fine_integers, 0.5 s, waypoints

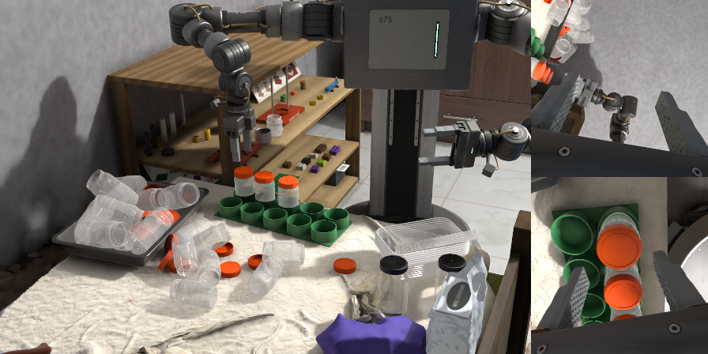R 309 -450 163, -1 2 -100, -98 21 1, 64. L 468 55 268, 26 -97 0, 22 6 97, 76. Base. Camera 1983 2 923, -88 -20 -44, -20 98 -5
30860,-45029,16286,-19749,24358,257,6410,46791,5472,26772,15253,3759,260,7575,0,0,0

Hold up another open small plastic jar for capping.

30835,-45041,16236,-19757,24371,276,6410,46781,5474,26778,15260,3763,259,7575,1026,3,59
